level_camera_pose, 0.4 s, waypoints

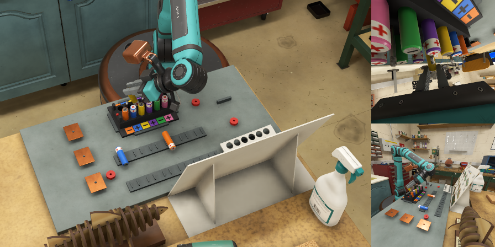R -110 1303 1216, -78 56 28, -34 0 -94, 18. Base. Camera 1411, 4 77 64, 100 -5 0
R472826554422556528466500406018 B500500500

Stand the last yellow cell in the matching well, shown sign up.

R473826554439576522466500406015
